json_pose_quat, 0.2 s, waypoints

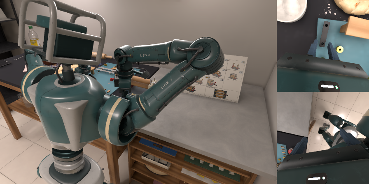R 199 -120 1133, 0 -1 -100, -84 -54 0, 110. L 472 478 952, 2 36 -93, 100 -6 0, 34. Base. Camera -325 -495 1573, 73 44 -52, 51 -86 0
{"right": {"position": [0.199, -0.120, 1.133], "rotation": [0.003, 0.876, -0.481, 0.000], "gripper": 0.110}, "left": {"position": [0.472, 0.478, 0.952], "rotation": [0.127, -0.717, -0.673, -0.133], "gripper": 0.034}, "base": [0.000, 0.000, 0.000]}

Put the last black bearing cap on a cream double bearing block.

{"left": {"position": [0.472, 0.479, 0.933], "rotation": [0.126, -0.717, -0.673, -0.134]}}
